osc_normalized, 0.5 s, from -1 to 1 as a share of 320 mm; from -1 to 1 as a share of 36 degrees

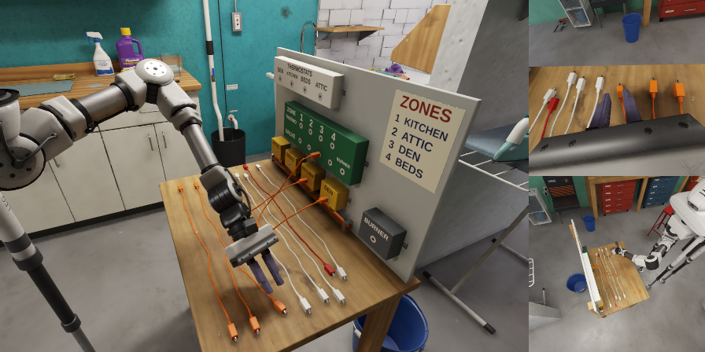R 678 -243 51, 22 -73 -65, -96 -28 -1, 22. Base. Camera 494 -615 585, 34 78 -52, 91 -40 0

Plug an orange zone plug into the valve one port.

[0.003, -0.066, -0.075, 0.009, -0.009, -0.023, 0.60, 0.000, 0.000, 0.000]
